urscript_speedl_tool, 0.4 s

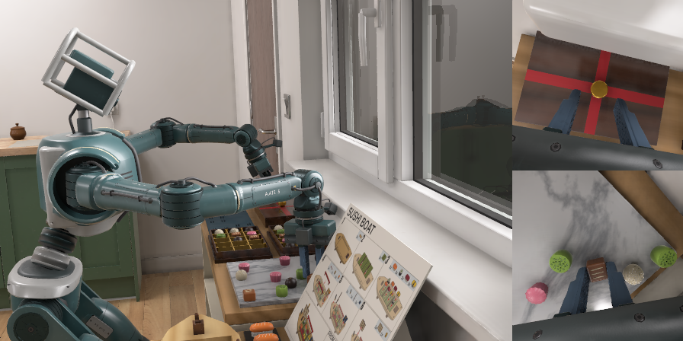R 108 506 1457, 4 100 -3, 88 -5 -48, 25. L 41 454 2134, 42 91 6, 14 0 -99, 46. Base. Camera 544, -1 18 98, 100 5 0

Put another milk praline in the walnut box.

speedl(in_tool([0.023, -0.042, -0.098, 0.00, -0.01, 0.26]), a=5) # right
rq_move(201) # right
speedl(in_tool([0.000, 0.000, 0.000, 0.00, 0.00, 0.00]), a=5) # left
rq_move(148) # left
set_base([0.000, 0.000, 0.000])
